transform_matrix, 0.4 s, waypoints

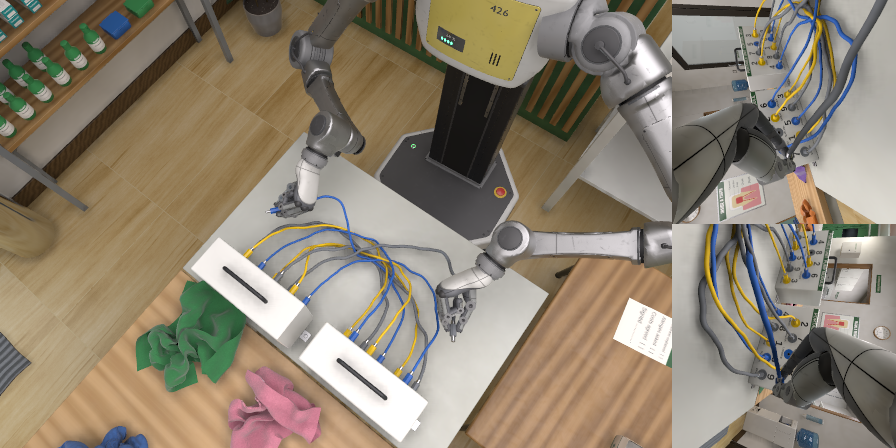R 593 -225 131, 60 -58 -56, 69 73 -2, 1, tips 17 38 134, 17 62 136, 7 48 68, -12 47 60. L 611 271 131, 72 42 -55, -49 87 2, 1, tips 16 -38 134, 17 -62 136, 7 -49 68, -11 -46 60. Base. Camera 852 227 1252, -25 -26 -93, -56 83 -8
right matrix: -0.416 0.687 0.596 0.593 0.375 0.727 -0.576 -0.225 -0.829 -0.016 -0.560 0.131; gripper: 0.001; thumb: 0.017 0.038 0.134; index: 0.017 0.062 0.136; middle: 0.007 0.048 0.068; ring: -0.012 0.047 0.060
left matrix: -0.489 -0.492 0.720 0.611 -0.259 0.870 0.419 0.271 -0.833 0.018 -0.553 0.131; gripper: 0.001; thumb: 0.016 -0.038 0.134; index: 0.017 -0.062 0.136; middle: 0.007 -0.049 0.068; ring: -0.011 -0.046 0.060
base: 0.000 0.000 0.000

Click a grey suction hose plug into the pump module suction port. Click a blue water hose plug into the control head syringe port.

right matrix: -0.551 0.294 0.781 0.656 0.162 0.956 -0.246 -0.198 -0.819 -0.009 -0.574 0.127; gripper: 0.000; thumb: 0.021 0.074 0.116; index: 0.025 0.025 0.116
left matrix: -0.560 -0.132 0.818 0.681 -0.075 0.991 0.108 0.226 -0.825 -0.001 -0.565 0.128; gripper: 0.000; thumb: 0.022 -0.075 0.116; index: 0.025 -0.025 0.115; ring: -0.011 -0.045 0.061
